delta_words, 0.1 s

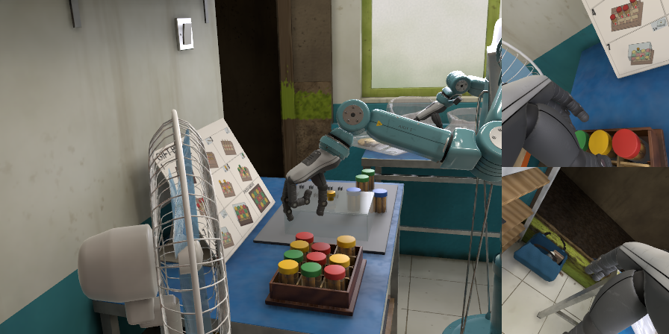R 622 431 1741, 5 100 -3, -91 6 41, 96, tips 15 -12 123, 21 106 124, 4 106 125. L 91 385 966, -1 100 -1, 96 1 29, 33, tips 15 -13 124, 15 -80 126, 7 -43 74. Base. Camera 1300, -2 28 96, 100 6 0

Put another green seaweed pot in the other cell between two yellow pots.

R right 0 L right 26 up 4 away 49 cw 6t500500500i500500500m500500500 B500500500
